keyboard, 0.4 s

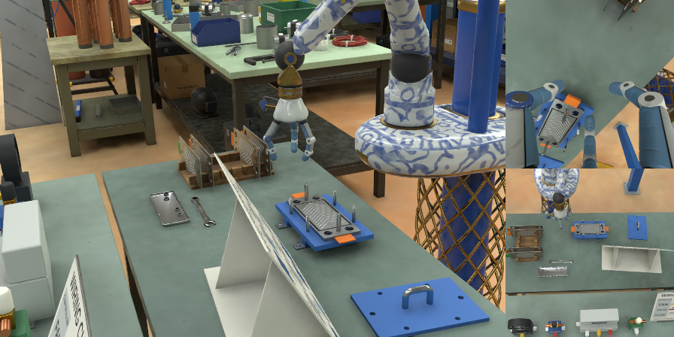R 75 577 1534, 0 100 -3, 95 1 33, 72, tips 0 -50 146, 36 21 147, -35 21 147. Base. Camera 703, -2 37 93, 100 5 0

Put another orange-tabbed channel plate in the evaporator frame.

> a34 r8 w84 i1 j1 x33 thumb 0 14 0 index -11 -7 0 middle 11 -7 0
